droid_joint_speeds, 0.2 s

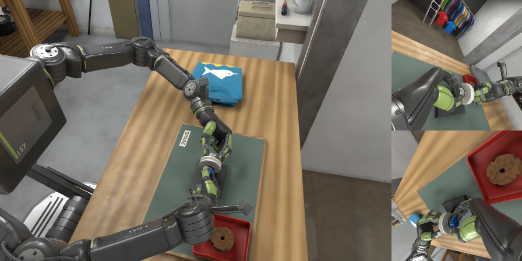R joints 81 17 -71 52 -62 75 -87, 592 33 94, -29 95 -8, 27 1 -96, 21, tips 14 31 123, 24 67 125, 6 66 125, -10 40 59, -21 40 54. L joints 71 50 -76 90 120 -24 45, 591 96 94, -4 -97 -24, -98 0 18, 15, tips 17 -32 123, 24 -62 125, 6 -62 124, -10 -43 56, -22 -42 51. Torso joints 239. Base. Camera 664 -398 742, -16 65 -74, 97 25 1

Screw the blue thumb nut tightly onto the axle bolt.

[0.14, -0.54, 0.01, -1.22, 0.35, 0.88, 0.12, 0.94, -0.006, -0.034, 0.011, 0.000, 0.010, 0.004, -0.001, 0.014, 0.007, 0.000, 0.000, -0.005, 0.000, 0.000, 0.000, -0.75, -0.08, 0.77, 0.09, 0.13, 0.31, -1.28, 1.00, 0.000, 0.000, 0.000, 0.000, 0.000, 0.000, 0.000, 0.000, 0.000, 0.000, 0.000, 0.000, 0.000, 0.000, 0.000, 0.000, 0.000, 0.000, 0.00]
